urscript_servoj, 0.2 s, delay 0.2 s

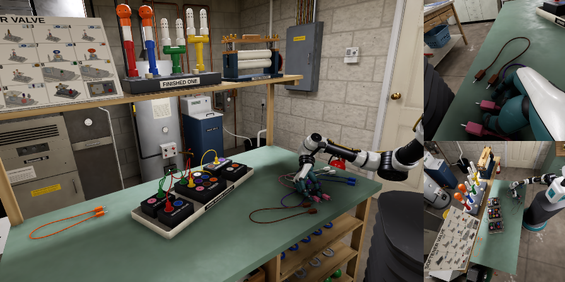R joints 10 41 106 99 -98 -13, 345 -227 14, -57 42 -71, 60 80 0, 16, tips 15 25 124, 15 69 125, 7 43 74, -10 40 66, -21 39 59. Torso joints 326. Base. Camera 291 671 547, 46 -83 -32, -88 -47 -6
servoj([0.1831, 0.7175, 1.8422, 1.7361, -1.7025, -0.2245])
rq_move(214)
set_thumb([0.015, 0.025, 0.124])
set_index([0.015, 0.069, 0.125])
set_middle([0.007, 0.043, 0.074])
set_ring([-0.010, 0.040, 0.066])
set_little([-0.021, 0.039, 0.059])
set_torso([0.326])
set_base([0.000, 0.000, 0.0000])

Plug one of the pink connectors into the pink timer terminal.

rq_move(237)
set_thumb([0.015, 0.032, 0.124])
set_index([0.015, 0.063, 0.125])
set_middle([0.006, 0.043, 0.074])
set_ring([-0.010, 0.041, 0.066])
set_little([-0.021, 0.039, 0.060])
set_base([0.000, 0.000, -0.0001])
